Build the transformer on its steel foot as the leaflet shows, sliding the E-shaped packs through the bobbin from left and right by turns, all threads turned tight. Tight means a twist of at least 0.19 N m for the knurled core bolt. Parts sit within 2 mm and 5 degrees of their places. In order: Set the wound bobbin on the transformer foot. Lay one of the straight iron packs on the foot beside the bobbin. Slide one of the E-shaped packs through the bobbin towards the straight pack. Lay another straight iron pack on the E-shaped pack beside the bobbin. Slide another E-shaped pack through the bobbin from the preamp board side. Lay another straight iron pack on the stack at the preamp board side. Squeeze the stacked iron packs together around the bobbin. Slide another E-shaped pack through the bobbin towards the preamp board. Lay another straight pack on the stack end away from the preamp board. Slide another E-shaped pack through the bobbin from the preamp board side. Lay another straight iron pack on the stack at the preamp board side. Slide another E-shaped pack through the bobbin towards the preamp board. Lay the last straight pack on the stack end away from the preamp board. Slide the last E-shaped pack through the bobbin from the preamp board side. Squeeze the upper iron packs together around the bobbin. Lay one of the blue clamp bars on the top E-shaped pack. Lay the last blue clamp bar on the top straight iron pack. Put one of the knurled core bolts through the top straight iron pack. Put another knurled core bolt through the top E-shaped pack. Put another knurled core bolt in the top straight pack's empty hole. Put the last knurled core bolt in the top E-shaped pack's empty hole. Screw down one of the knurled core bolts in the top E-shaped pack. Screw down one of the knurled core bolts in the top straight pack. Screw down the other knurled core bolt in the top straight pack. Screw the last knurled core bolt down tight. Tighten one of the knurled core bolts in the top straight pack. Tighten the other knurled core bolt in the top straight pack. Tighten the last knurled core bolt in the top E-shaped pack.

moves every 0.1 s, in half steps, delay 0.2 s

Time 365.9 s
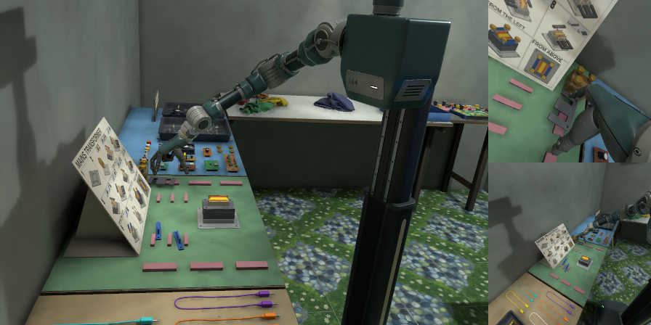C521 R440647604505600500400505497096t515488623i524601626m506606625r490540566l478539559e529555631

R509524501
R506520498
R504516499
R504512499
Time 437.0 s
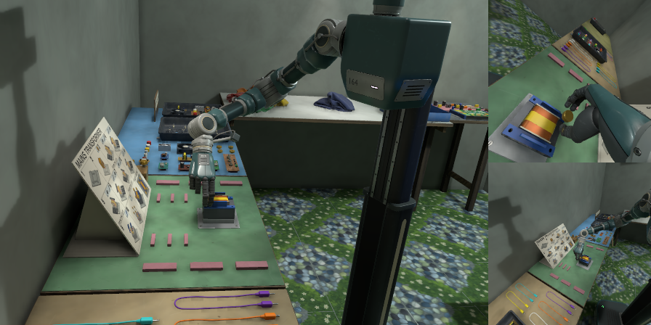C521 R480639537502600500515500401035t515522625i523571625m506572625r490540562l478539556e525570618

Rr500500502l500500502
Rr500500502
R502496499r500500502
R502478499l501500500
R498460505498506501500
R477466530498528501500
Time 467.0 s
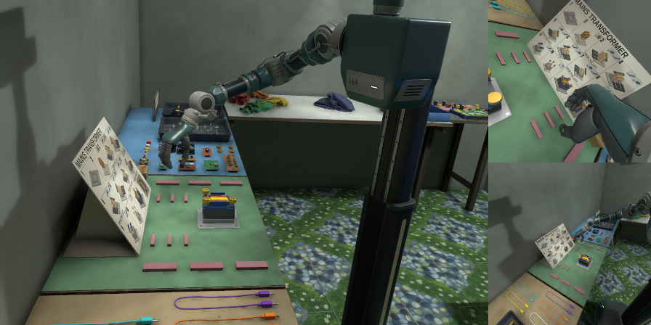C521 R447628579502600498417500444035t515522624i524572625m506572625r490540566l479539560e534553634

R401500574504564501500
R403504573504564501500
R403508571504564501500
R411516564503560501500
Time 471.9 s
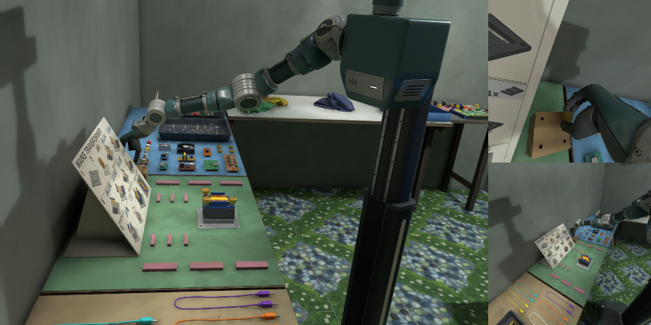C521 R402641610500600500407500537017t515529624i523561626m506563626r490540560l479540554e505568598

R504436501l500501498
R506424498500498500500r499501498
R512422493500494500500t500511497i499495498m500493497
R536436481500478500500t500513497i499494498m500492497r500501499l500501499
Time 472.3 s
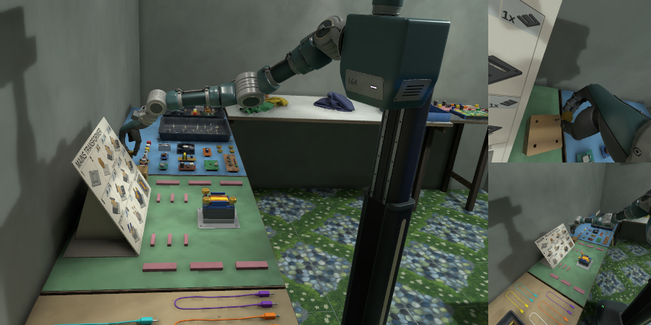C521 R403631610500600500407500536017t515529624i523561626m506563626r490541557l479541552e508567603

R573466461500454500500t500514496r500502499
R602488446500438500500
R614496438498432501500e576464587
R615498435497428499500m499491496e563452575
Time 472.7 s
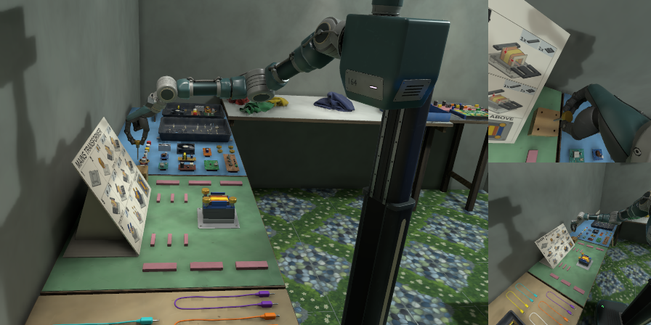C521 R413620604500600501401500514017t515530624i523560625m507563625r490543556l478542551e516565615

R612500434499428498500e552450560
R610502434499430498500
R611502436497430499500
R611500436497428499500
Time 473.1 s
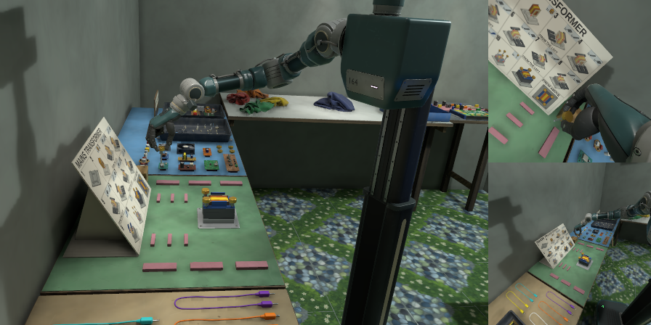C521 R437620591500600501407501462017t515530624i523560625m506563625r490543556l478542551e531556632

R611500436500428500500
R612502438500430500500
R614502438499430498500
R613502436499430498500
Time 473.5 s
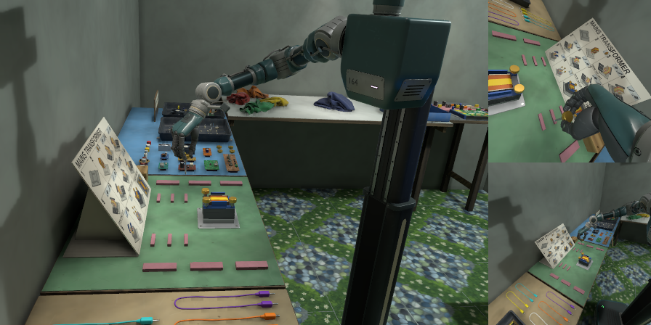C521 R461621577500600501439501421017t515530624i523560625m506563625r490543556l478542551e538548639

R610502434499430498500
R605502438499432498500
R597504444498438501500
R572512457498454501500
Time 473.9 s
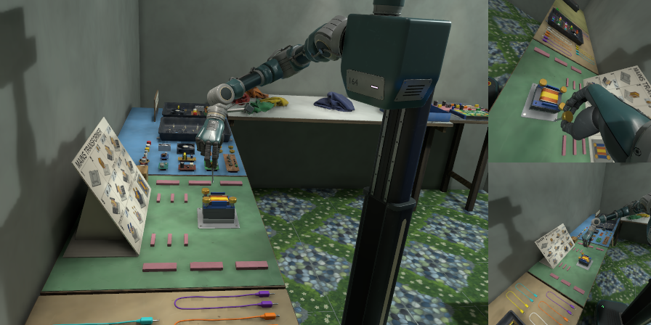C521 R485621563501600501487501401017t515530624i523560625m506563625r490543556l478542551e541547640

R539524477499476498500
R514526491499490498500
hold
hold
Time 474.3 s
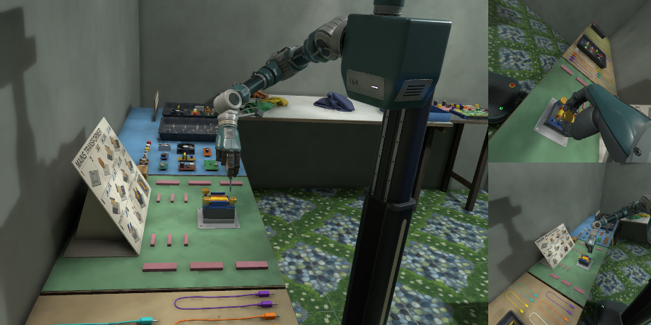C521 R498624556501600501515500401017t515530624i523560625m506563625r490543556l478542551e539548639

hold
hold
R502500499
hold
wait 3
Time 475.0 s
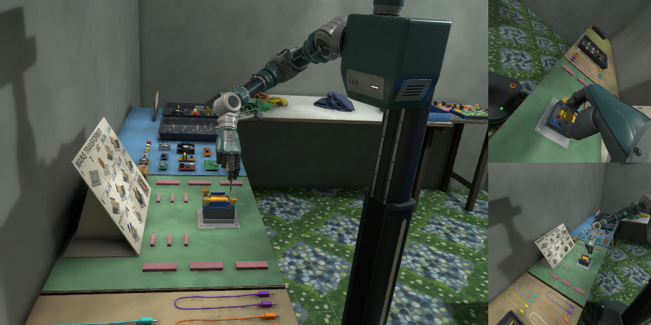C521 R497625556501600500516500401017t515530624i523560625m506563625r490543556l478542551e539550638

hold
hold
R499500498
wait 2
Ri500496499m500491496
R504500499
hold
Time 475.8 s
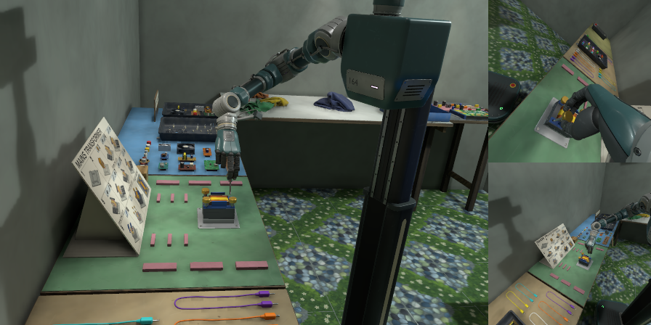C521 R497626556501600500516500401017t515530624i523560625m506563625r490543556l478542551e538550638

R503502497499500503500
R503504497498500505500
R504508499498500505500
R504510499499500504500
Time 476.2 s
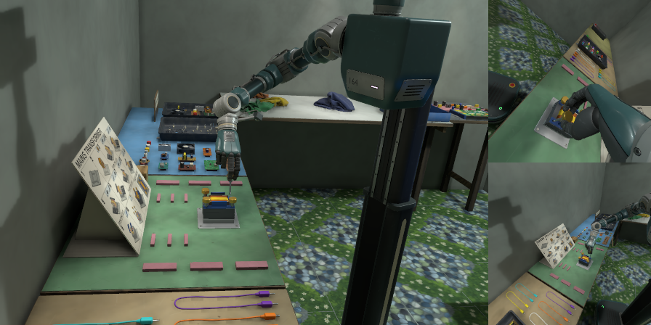C521 R497626556500600499515499401017t515530624i524560625m506563625r490543556l478542551e539550638

R504510499
R503510497
R502510499
R502510499
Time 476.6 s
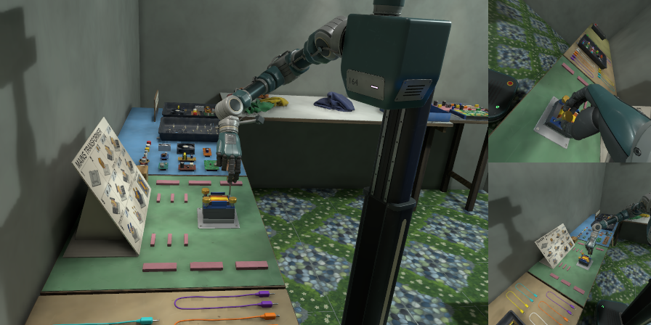C521 R497628556498600499515499401017t515530624i524560625m506563625r490543556l478542551e540552638

R501510497
R501510497
R502510499
R504510499
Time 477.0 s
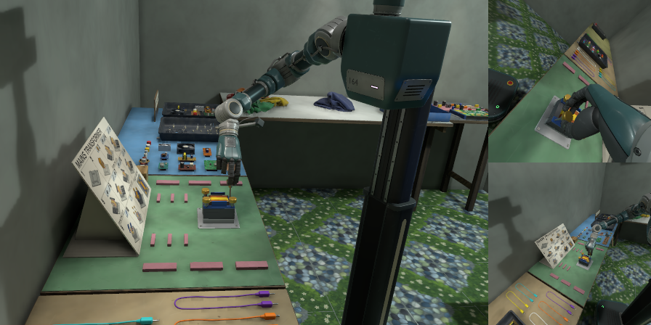C521 R497631556498600499515499401017t515530624i524560625m506563625r490543556l478542551e541553637

R504510499
R502508499
R501508497
R501510497
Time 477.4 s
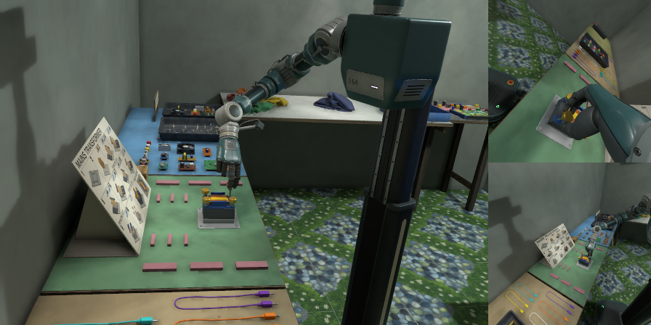C521 R498633556498600499516499401017t515530624i524560625m506563625r490543556l478542551e541555636

R502512499
R502510499m500490495
R502510499
R502510499
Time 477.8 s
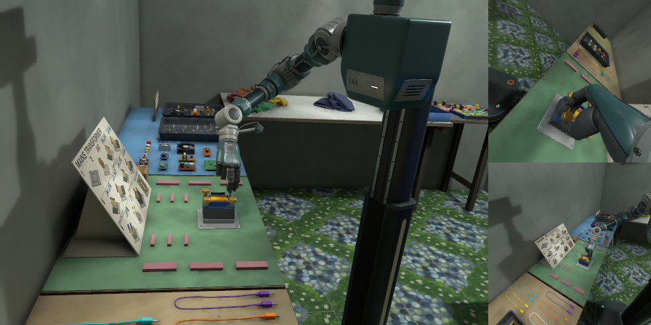C521 R497636556498600499515499401017t515530624i524560625m506563625r490543556l478542551e542557636

R502510499
R501510497
R501510497
R502508499
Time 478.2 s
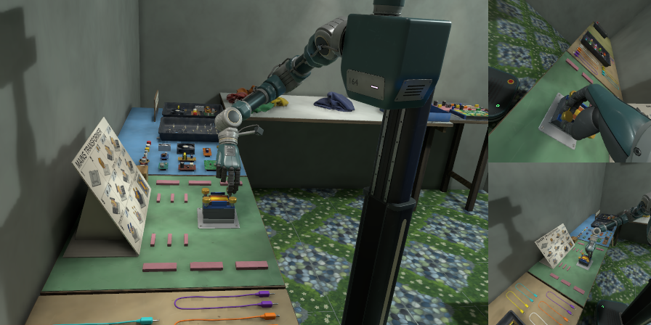C521 R497638556498600499515499401017t515530624i524560625m507563625r490543556l478542551e542558635

R502500499
hold
R500500500
hold
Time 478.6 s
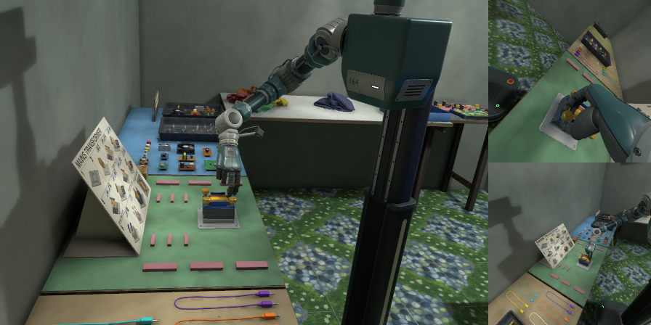C521 R498639556498600499515499401017t515530624i524561625m507563625r490543556l478542551e542559635

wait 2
Rt500512497m499490496
Rt500505499i499498500m500496499
Rt500499500i500501500m501500500
Rt500499500m500501500
Rt500498500i500502500m500501500
Rt500498500i500502500m500502500
Rt500496500i500504500m500503500
Rt500494500i500510499m500508499r500498504l500498504
Ri499509499m500506500l500499503
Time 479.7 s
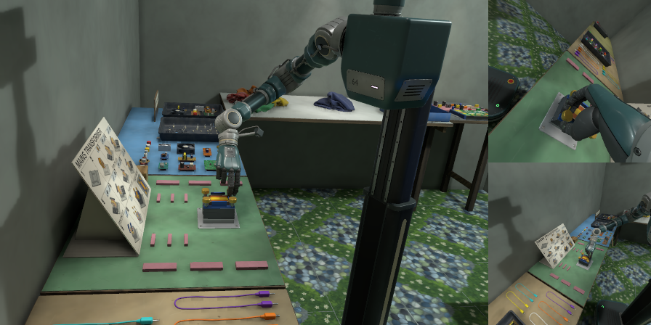C521 R497639556498600499515499401022t515527624i525564626m507566625r490543556l478542551e542559635

Ri499505500m500503500r500498507l501498505
Ri499500500r500500504l500500503
Rr500500502l500500503
Rr500500502l500500502
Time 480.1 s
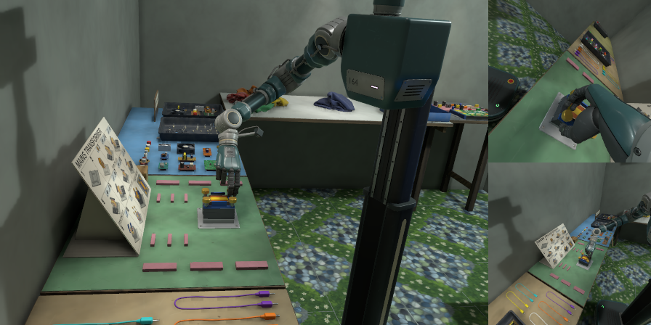C521 R497639556498600499515499401036t515522624i524573625m507572625r490541560l478540555e542559635

hold
Rr500500502
Rr500500502l501500501
R499496498501500497500
R497494499502500493500
R496494499l500499501
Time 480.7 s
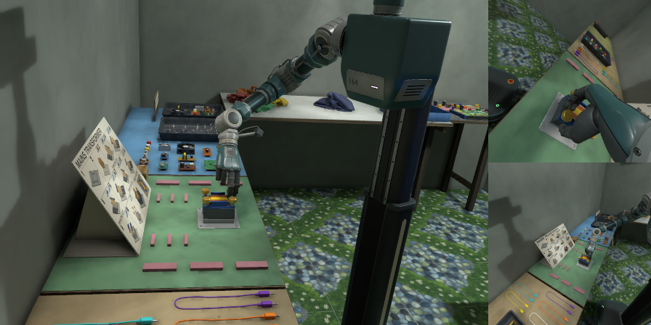C521 R497639556498600499515499401035t515522624i523572625m507572625r490541565l478540558e542559635

hold
hold
hold
hold
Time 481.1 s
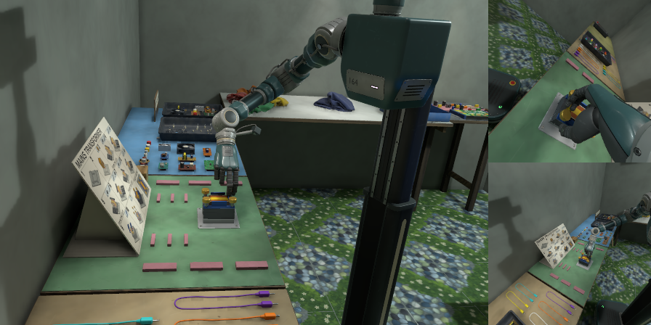C521 R497638556501600499515499401035t515522624i523572625m507572625r490541566l479539560e541559634

R503500497
R508500497
R530500502
R548500510
R537498519
R509498524
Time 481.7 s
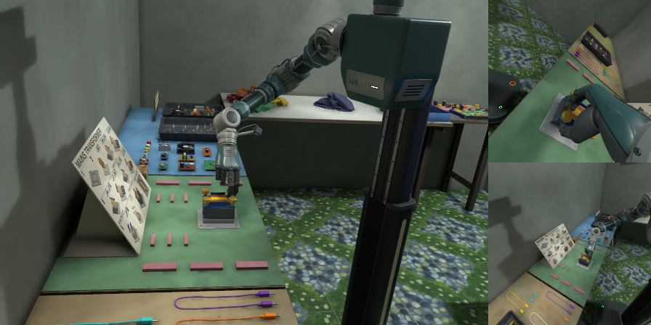C521 R499638556501600499515499401035t515522624i523572625m507572625r490541566l479539560e542558635

R472500517
R448500502
R432498488500502500500
R432502482m498492499
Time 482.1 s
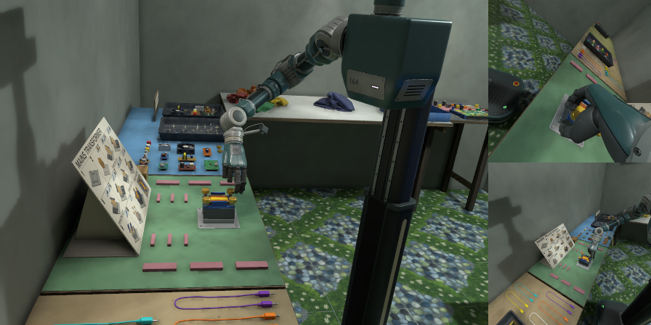C521 R502638560502600499516499401036t515522624i523572625m508574625r490541566l479539560e544555637

R464502464m498494499
R506500447i499495500m499499500
R537496457i500499500
R551496483
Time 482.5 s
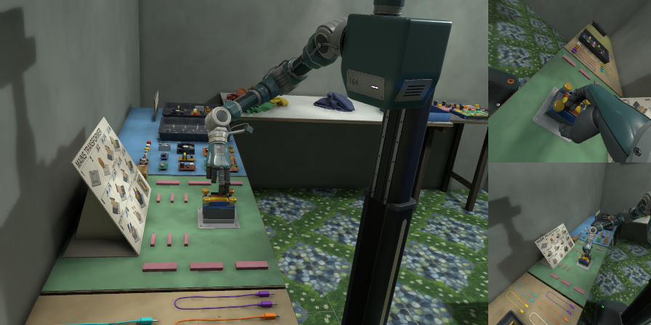C521 R490638556502600499515499401036t515521624i524573625m506572625r490541566l479539560e538561632

R555500506
R555502516
R541500536t509507500m501501500
R515500554t505507500
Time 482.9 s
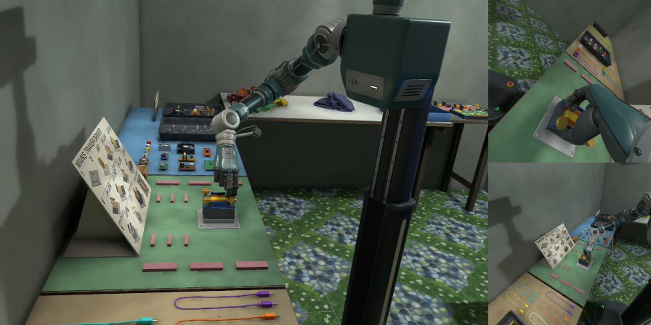C521 R498638552501600499515499401041t507515624i523572625m506571625r490541566l479539560e540561633

R476500539t501502500
R448500510t499500500
R433500490m499498500
R433500484m498492499
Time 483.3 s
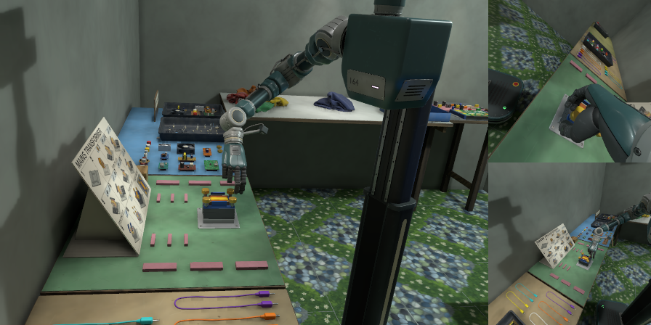C521 R502638560502600499515499401035t516523624i523572625m507574626r490541566l479539560e543554637

R464500464m499494499
R508500446i499495500m500499500
R538498459i500499500
R551498483m500501500
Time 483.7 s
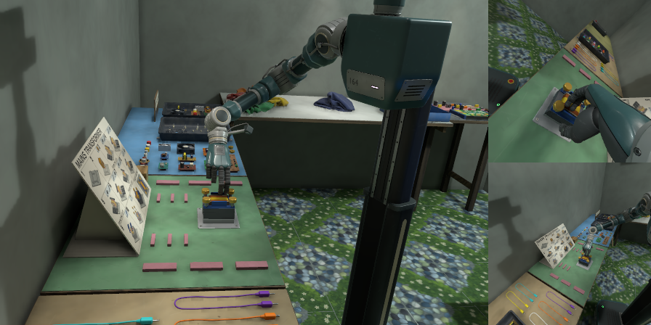C521 R490638556502600499515499401035t515522624i524572625m506571625r490541566l479539560e537561632

R555500504i500501500
R554500514t506502500
R543500537t511507500
R518500555t508508500
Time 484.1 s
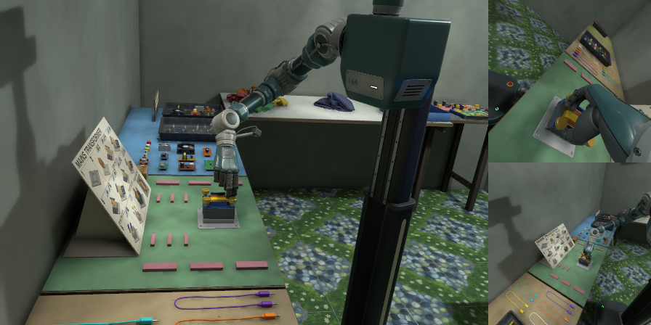C521 R498638552501600499515499401041t506516624i524572625m506571625r490541566l479539560e539560633

R478500540t501502500
R448502510t498500500
R431500491t498499500
R431500485m498492499
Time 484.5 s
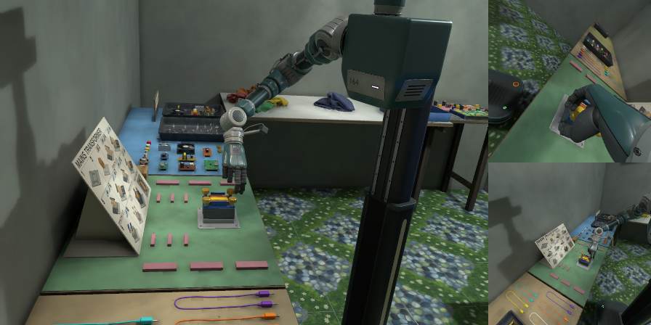C521 R503638560502600499515499401034t518523624i524572625m506572625r490541566l479539560e542554638

R464500464i499495499
R507500444i499495499m500499499
R537498457i500499500m500501500
R550496484
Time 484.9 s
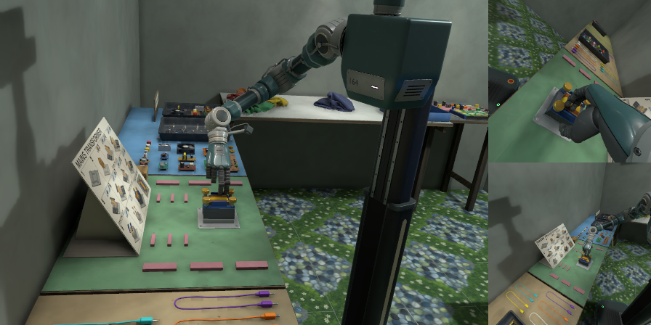C521 R490638558502600499515499401036t516522624i524574626m506572625r490541566l479539560e537560632

R555498506
R557500516
R543502537t510506500
R515502554t506507500m501501500
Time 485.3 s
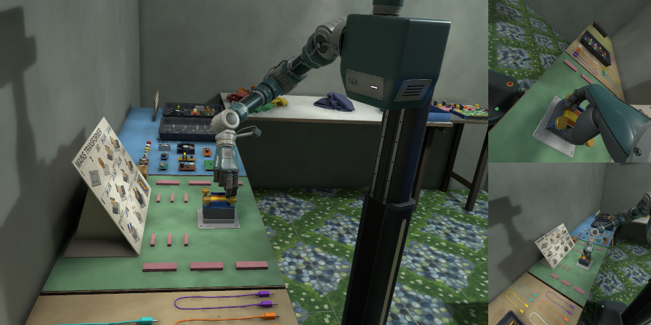C521 R498638552501600499515499401041t507516624i524572625m506572625r490541566l479539560e539559633

R476500539t501502500
R448500510t499500500
R433500492m499498500
R433500484t499499500m498492499
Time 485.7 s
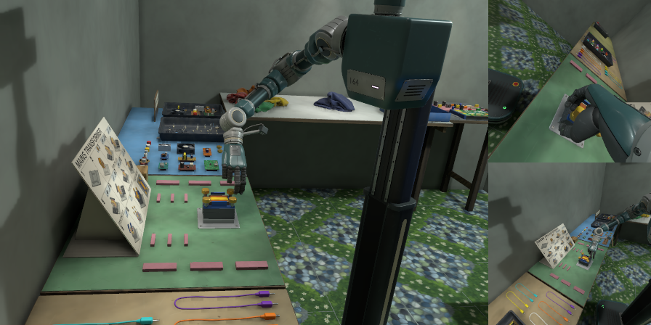C521 R502638560502600499515499401035t517523624i524572625m507574626r490541566l479539560e542553637

R463500462m499494499
R507500444i499495499m500499499
R538498459
R552496485m500501500
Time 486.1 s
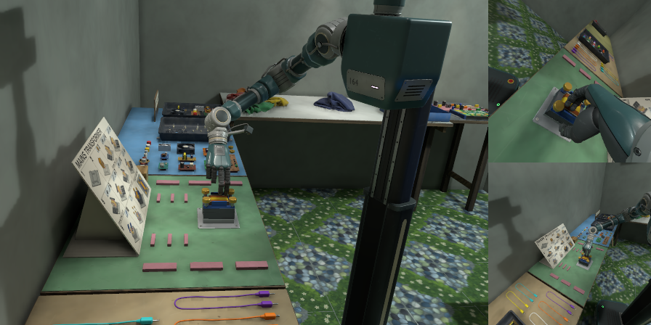C521 R490638556502600499515499401035t515522624i524573625m506571625r490541566l479539560e536560632

R555498504i500501501
R554500514
R543502537t509507500
R517502553t506508500m501501501
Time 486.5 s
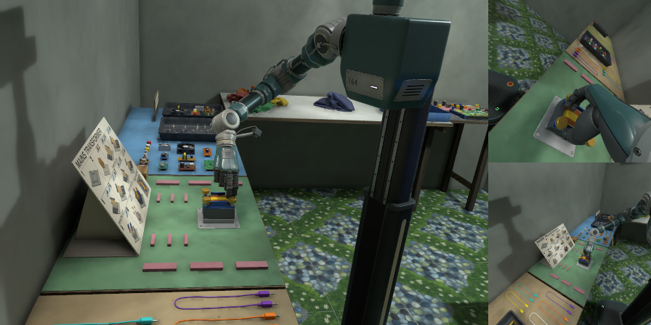C521 R498638552501600499515499401041t507516624i524572625m506572625r490541566l479539560e538559633

R476500539t501502500
R448500510t499500500
R433500492
R433500484t499499500m498492498
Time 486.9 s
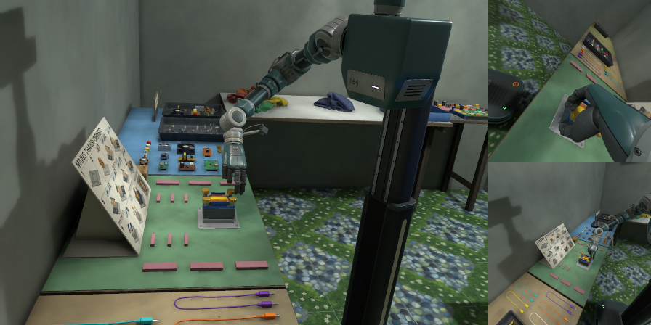C521 R502638560502600499515499401035t516523625i524572626m507574626r490541566l479539560e541552638

R464500464i498495499
R507500444i499495499m500499500
R538498459i500499499
R551496483
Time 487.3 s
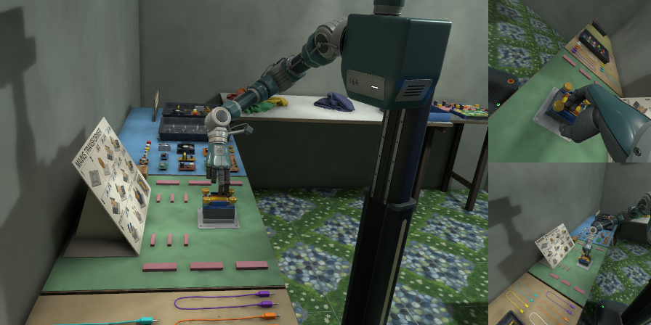C521 R490638556502600499515499401035t515522625i524573626m506571625r490541566l479539560e536559632

R555498504
R555500510t506502500
R544502505t510507500
R523502498t509509499m500502500
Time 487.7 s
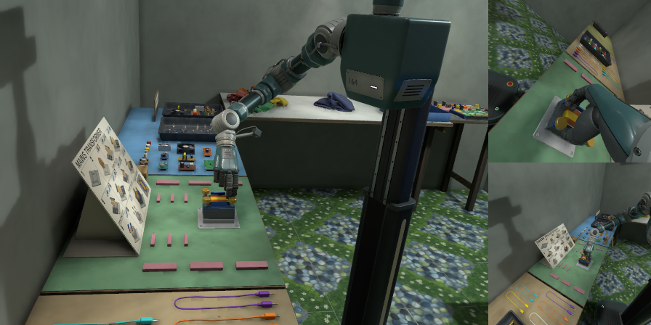C521 R497638551501600499515499401041t507516624i524572625m506571625r490541566l479539560e538558633

Rt501503500m500501500
Rt499500500
Rt498499500
hold
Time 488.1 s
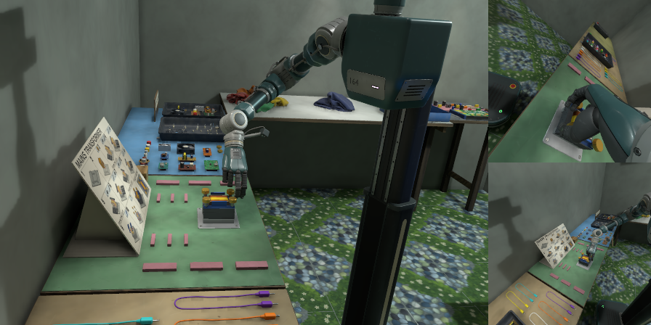C521 R503638552501600499515499401034t517523624i524572625m506572625r490541566l479539560e539556635

R502500516
R502500546
R491500550e500464517
R464500524
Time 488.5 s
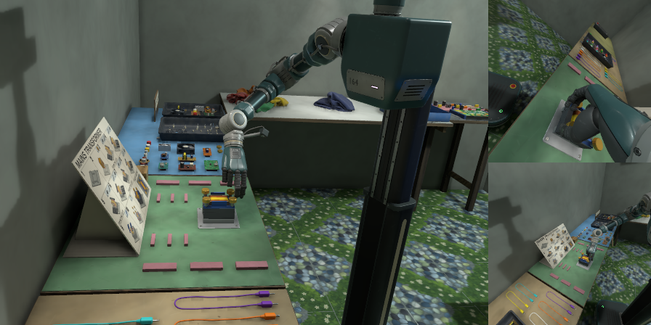C521 R503638554502600499515499401035t516522624i524572625m506572625r490541566l479539560e540555636

R442500498
R429500487
R448500474m499491498
R487500452i498492500m500497499
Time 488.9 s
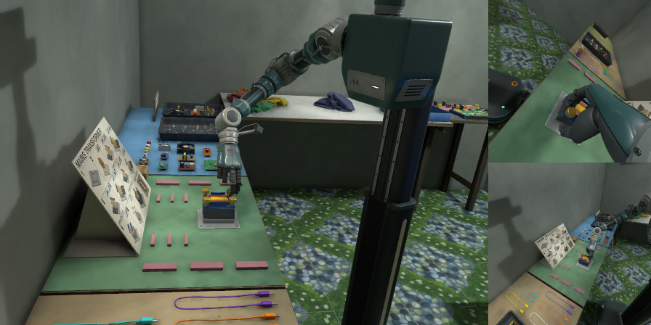C521 R497638559502600499515498401040t516522624i525574625m507579627r490541566l479539560e538554636

R526498448i500498500m500499500
R547496470m500501500
R554498495
R556500507m500501500
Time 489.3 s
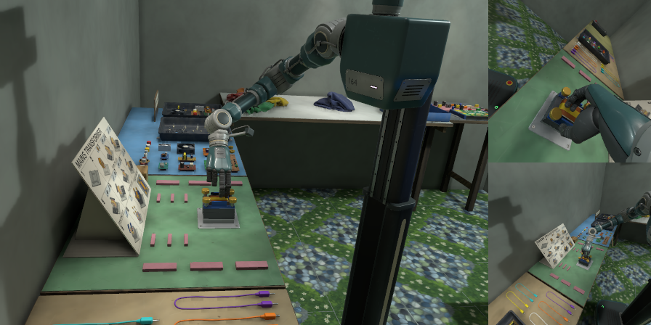C521 R492639552502600499515499401034t515522624i524571625m506571625r490541566l479539560e535560631

R550500527t509504500
R535502551t511508501
R497502550t504504500
R459502523t500501500
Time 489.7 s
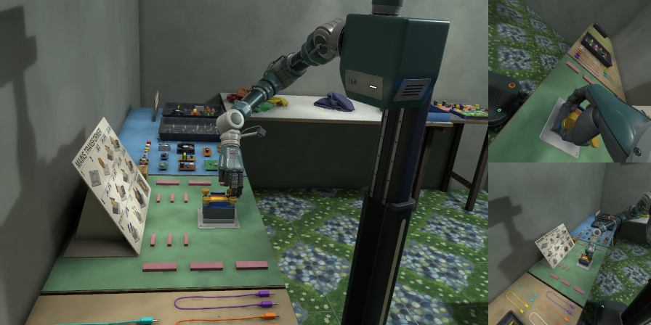C521 R502638554502600499515499401038t513518624i524572625m506571625r490541566l479539560e538554636

R440500498t498500500
R428498488
R448500474m498492499
R485500452i498493500m499497500
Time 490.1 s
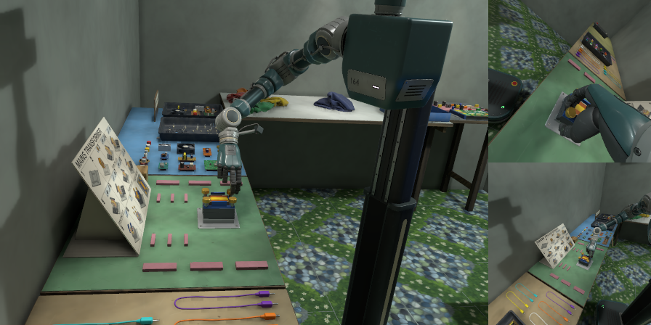C521 R497638559502600499515498401039t516522624i525574625m508579626r490541566l479539560e538553636

R524500449i499498500m500499500
R547498470m501501500
R554498495
R557498509i500501500
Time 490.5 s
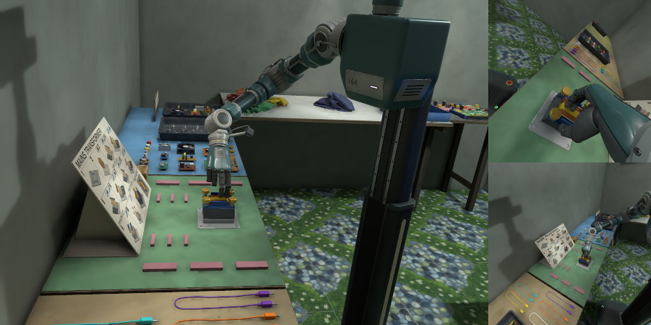C521 R492639552502600499515499401034t515522625i524572626m506571625r490541566l479539560e534559631

R552500526t509504500
R537504550t511508500
R497502550t504504499
R460500525t500501500
